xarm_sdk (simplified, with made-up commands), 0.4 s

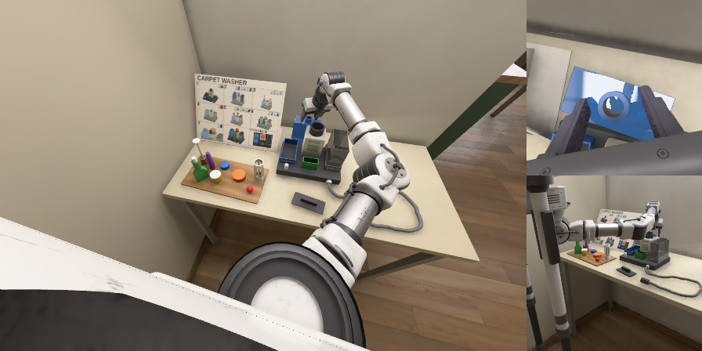R 969 17 899, 38 20 -90, 46 -89 0, 58. Base. Camera 241 21 1380, 58 17 -80, 28 -96 0
arm.set_servo_cartesian([969.3, 17.2, 898.7, -179.8, -25.6, 27.6])
arm.set_gripper_position(446)
base.move(0.0, 0.0, 0.0)

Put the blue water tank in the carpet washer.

arm.set_servo_cartesian([969.4, 17.2, 898.9, -179.8, -25.6, 27.6])
arm.set_gripper_position(198)
